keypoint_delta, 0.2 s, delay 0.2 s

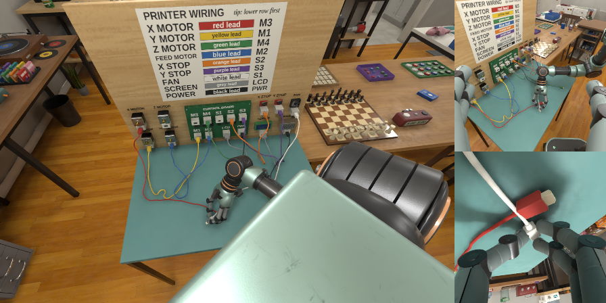R -59 725 270, -42 82 -39, 50 -15 -86, 5, tips 0 -10 145, 12 14 146, -12 10 146. L -351 192 114, 70 29 65, 68 0 -73, 126, tips 0 75 145, 12 -74 147, -12 -74 147. Base. Camera 746, 0 78 62, 100 0 0

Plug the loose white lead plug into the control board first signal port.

R500500500503500496498502504t500524486i500477489m500483493 L500500500 B500500500
